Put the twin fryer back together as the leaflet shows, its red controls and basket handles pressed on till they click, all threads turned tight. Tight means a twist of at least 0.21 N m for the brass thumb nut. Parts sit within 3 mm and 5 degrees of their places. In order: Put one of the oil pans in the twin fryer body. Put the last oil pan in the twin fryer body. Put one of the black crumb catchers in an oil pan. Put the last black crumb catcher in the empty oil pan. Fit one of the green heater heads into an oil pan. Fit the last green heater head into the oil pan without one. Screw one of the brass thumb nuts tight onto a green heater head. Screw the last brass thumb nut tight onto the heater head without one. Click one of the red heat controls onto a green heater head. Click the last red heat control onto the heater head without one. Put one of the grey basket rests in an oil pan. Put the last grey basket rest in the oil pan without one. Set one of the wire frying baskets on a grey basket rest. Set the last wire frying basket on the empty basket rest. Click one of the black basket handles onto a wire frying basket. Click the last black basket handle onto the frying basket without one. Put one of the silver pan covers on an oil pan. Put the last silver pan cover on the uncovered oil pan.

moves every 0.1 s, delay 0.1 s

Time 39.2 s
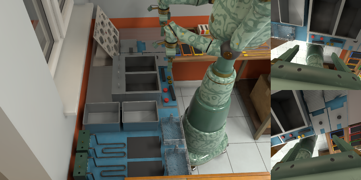C548 R545730584501600500502500600110e617674591 L547728503500600501503499600110e610674465

hold
R499499499
R495498496499497500500
R488495490498494501500e488497503
R479491485497490501500e480494506
R472486481496485501500e471491508
R467482478496482501500e465487509
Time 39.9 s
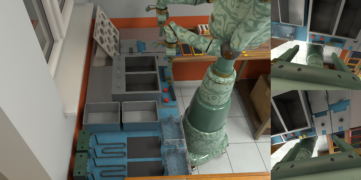C548 R541728580500600498494502600110e612673591 L548728503500600501503499600110e610674465

R464479477496479502500e460482510
R463475480497478501500e456476512
R463471486498478500500e453471513
R463468494499478499500e453465514
R464465503501479499500e455459514
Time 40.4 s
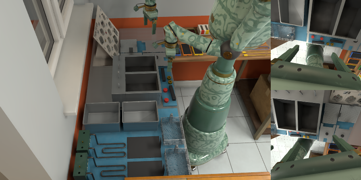C548 R524718570501600493462507592110e590663596 L547728503500600501503499600110e610674465

R465461513502482499500e458454515
R467458522503485499500e462451516
R468455530503489499500e467449515
R470452536503492499500e473448513 L501499500
R473449539502495500500e479449513
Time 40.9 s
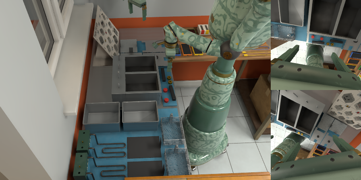C548 R504697577505600497433505574110e569639604 L547728503500600501503499600110e610674465

R477449540502498501500e485452513
R481451539502500502500e490456512
R485455536501501502500e495461510
R489460531500501503500e497467510
R492468524e499474506
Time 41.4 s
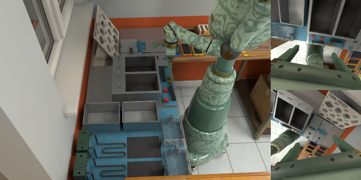C548 R492672597504600500430502572110e562615610 L547728503500600501503499600110e610674465

R495477517500501502500e499484504
R497487510e500491502
hold
hold
hold
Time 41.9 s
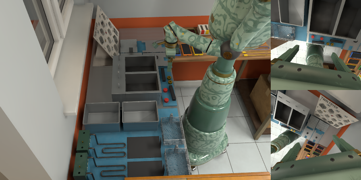C548 R489661605501600500431501573110e561607612 L547728503500600501503499600110e610674465

hold
hold
R501499499
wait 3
L499499500500501500500
L495497500500505501500
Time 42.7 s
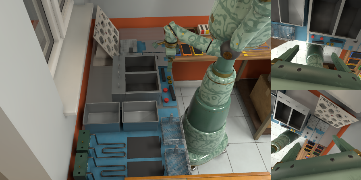C548 R489661605501600500431501573110e561607612 L547728503500600501503499600110e610674465

L489492499501511503500
L481487498502519504500e482496484
L475482496502527505500e474493477
L470478493500533507500e467490472
L468474491499539507500e464486469
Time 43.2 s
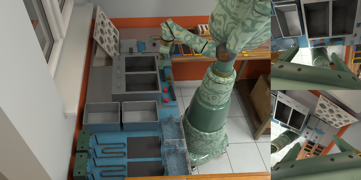C548 R490661605501600500431501573110e561607612 L540723502495600503528499596110e603673459

L467470487498544507500e460480465
L469468482497548506500e459474461
L472467475494550504500e459468458
L475466469493549502500e462462457
L479466464492548501500e467457457
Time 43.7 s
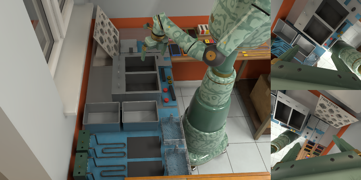C548 R489661605501600500431501573110e561607612 L523706492487599505592511538110e583662440

L484466459492546499500e473454457
L489467457493542497500e480453459
L493467456494538496500e486454462
L497469457496533495500e492456466
L501472460497529495500e497461470
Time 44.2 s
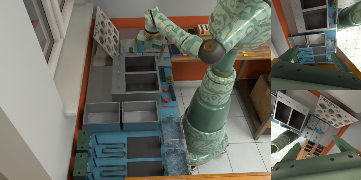C548 R489661605501600500431501573110e561607612 L516689471492600501593508463110e571638419

L503475466498524495500e500466475
L504479473499519496500e502473480
L503484480500514496500e503479485
L503489486501509497500e502486491
L502494493
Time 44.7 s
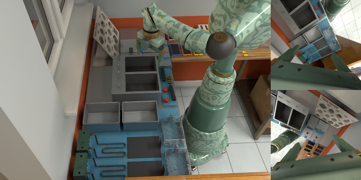C548 R489661605501600500431501573110e561607612 L518679456499600501574501432110e571622406

R501500500
hold
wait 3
L500500500
R501502500 L500503500
R501506500e500509500 L501506500e500506500
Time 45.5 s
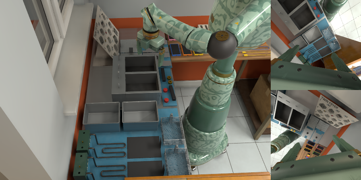C548 R490661605501600500431501573110e561607612 L518678455500600501573501431110e572620405

R501510500e500515499 L501509500e500510499
R500513500e500518499 L501512500e499513499
R500514499e500518499 L500515500e499515500
R500518500e500521500 L500519500e500519500
R500521500e500524500 L500521500e500521500
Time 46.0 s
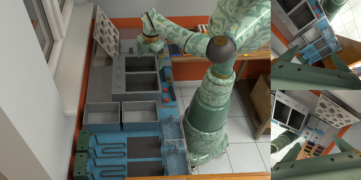C548 R490667605501600500431501573110e561614612 L518684455500600501573500431110e571626405

R501526500e500527499 L501525500e500524500
R501526500e500527499 L501526500e500524500
R501526500e500526500 L501526500e500524501
R500523500e500524500 L501523500e500523500
R500522500e500524500 L500522500e500523500
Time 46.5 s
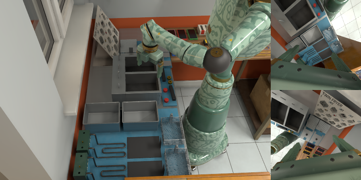C548 R490680605501600500431501573110e561627611 L518697455500600501573500431110e572638405

R501521500e500524500 L500521500e500523500
R501521500e500524500 L501522500e500522500
R501520500e500522500 L501520500e500520500
R501520500e500521500 L501519499e500519500
R500517500e500519501 L500517500e499518500
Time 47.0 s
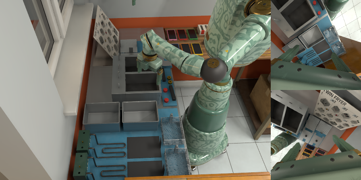C548 R490691605501600500431501573110e561639611 L518708455500600501573501431110e572649405

R500519500e500521501 L501520500e499520500
R500522500e500524501 L501522500e499522500
R501524500e500526500 L500523500e500524500
R501521500e500523501 L500520500e499522500
R501520500e500522501 L500521500e499521500
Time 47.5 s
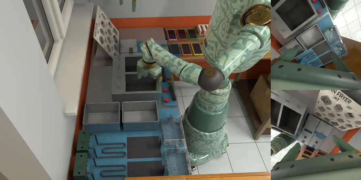C548 R490702605501600500431501573110e561651612 L518719455500600501573501431110e571660405

R501519500e500521501 L501520500e499520499
R500520500e499522501 L501520500e499520500
R500521500e499523501 L500521500e499522499
R500524500e499525501 L500523500e499524500
R501523500e500525501 L500522500e499523500
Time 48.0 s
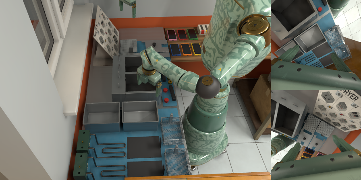C548 R490713605501600500431501573110e561663612 L518730455500600501573501431110e571671404

R501519500e500522502 L501519500e499520499
R501518500e499521502 L501519500e499519499
R500519500e499521502 L501520500e499520499
R500522500e499523502 L500521500e499521499
R500521500e499523502 L500521500e498521499
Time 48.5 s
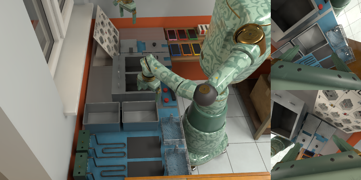C548 R490724605501600500431501573110e561674613 L518741455500600501573501431110e571682404

R501522500e499524503 L500521500e499522499
R501520500e499523503 L501520500e499521499
R501521500e499522503 L501521499e499521499
R501519500e499521503 L501519499e498520499
R500520500e499522503 L500520500e498520499
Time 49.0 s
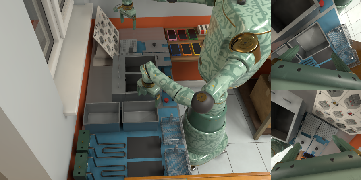C548 R490735605501600500431501573110e561686614 L518752455500600501573501431110e570693403

R500520500e499522503 L500520500e497520499
R501521500e499523503 L501521500e498522499
R501519500e499521504 L501519500e498520499
R501518500e499521504 L501518500e497519499
R500518500e498521504 L500519500e497520499
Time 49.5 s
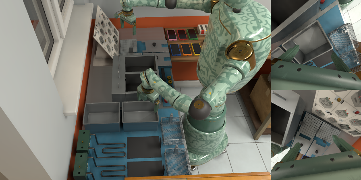C548 R489745605501600500431501573110e560698616 L518762455500600501573501431110e569704403

R500521500e498523504 L500521500e497522499
R500521500e499523504 L500521500e497522498
R501520500e499522505 L501519500e497521498
R501517500e499520505 L501517500e497519498
R501513500e498518505 L501514500e497517497
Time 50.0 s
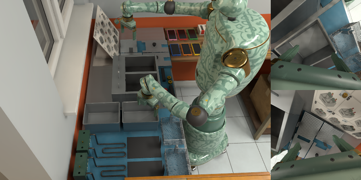C548 R489756605501600500431500573110e560709619 L518773455500600501573501431110e568715402

R501509500e498514504 L501510500e497513498
R501506500e499509503 L500507500e498508499
R501503500e500503501 Le498503499
L501501500
hold
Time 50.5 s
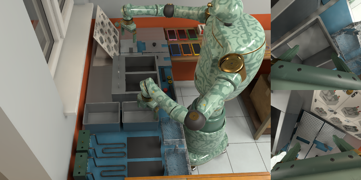C548 R490761605501600500431500573110e559715621 L518778455500600501573501431110e567720401

hold
L500500499500501500460
L499498497500505500460
L496495493500510500460
L493491488500517500460
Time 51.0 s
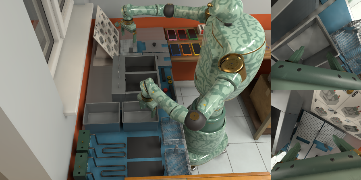C548 R490761605501600500431501573110e559715621 L518777454500600501569501428070e567720400

L490487484499524500460
L487484480499530500484
L486482478500533501500
L487484479500531500500
L489486482500526500500
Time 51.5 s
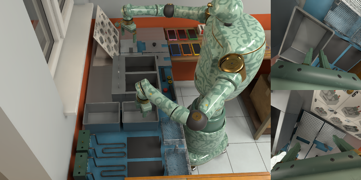C548 R490761605501600500431501573110e559715621 L512770444500600501528501404022e568718399

L492490487500519500500
L495494492500512500500
L498497496499506501500
hold
hold
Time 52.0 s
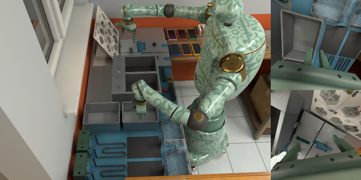C548 R490761605501600500431501573110e559715621 L508766440500600500503500400022e568716398

hold
L501506500
L501512499501500499500
L501519499
L500523499
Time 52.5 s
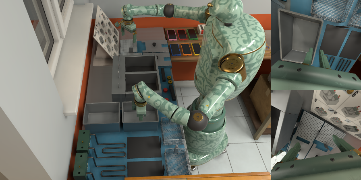C548 R490761605501600500431501573110e559715621 L509769439500600500503500400022e569718398

L501525500
L501522501
L501516500
L500511500
L500505500
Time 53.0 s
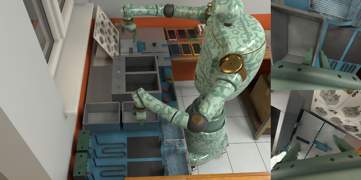C548 R490761605501600500431501573110e559715621 L509780439501600501503501400022e569723399

hold
hold
L501500500500500501478
hold
L501499500500500500500
hold
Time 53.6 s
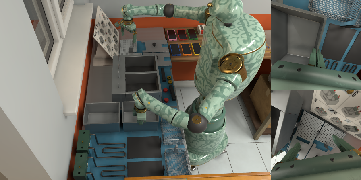C548 R490761605501600500431501573110e559715621 L509781439500600501503501400002e570724399

L500498500
L500491500
L500483500
L500480501
L501481501
L501487501
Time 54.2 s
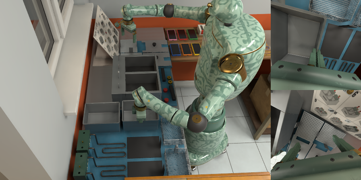C548 R490761605501600500431501573110e559715621 L508777439500600500503500400003e569721399

hold
hold
hold
L501490501
L501480502
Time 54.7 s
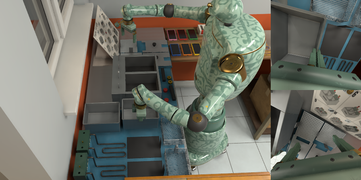C548 R490761605501600500431501573110e559715621 L508774439500600500503500400003e569720399

L501467504
L501457506
L500449507
L500447509
L501455517502499500500
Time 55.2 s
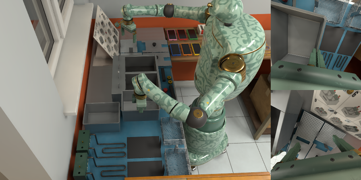C548 R490761605501600500431501573110e559715621 L509754442500600500503500400003e567712398

L501467526
L501481539
L501491550
L502497556
L502498558
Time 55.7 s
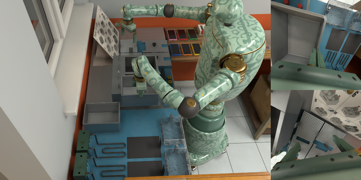C548 R490761605501600500431501573110e559716621 L509743460500600500504500400003e558703406

L503498557
L503498557
L502498557
L502498558502500501500
L502498558
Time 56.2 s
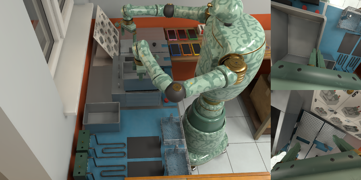C548 R490761605501600500431501573110e559715621 L509743489501600500504500400003e546701425

L502498557
L502498557
L502498557
L502498553
L502498545
